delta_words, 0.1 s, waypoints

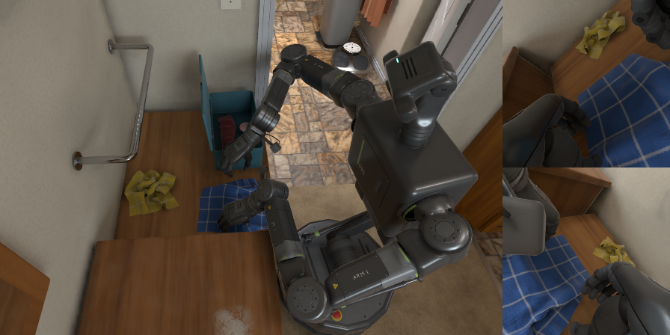R -14 926 682, 1 100 0, -89 1 -46, 42, tips 15 18 125, 21 75 125, 4 76 125, -12 76 121, -27 78 109. L -18 984 512, 0 100 -4, 100 0 5, 42, tips 15 -18 124, 21 -75 125, 4 -76 125, -13 -75 122, -28 -77 109. Base. Camera 1021, 3 80 60, 100 -3 0

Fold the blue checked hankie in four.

R right 1 tipaway 0t500500500i500500500m500500500r500500500l500499500 L down 18 tipaway 0 close 1t500500500m500500500r500500500l500500500 B500500500
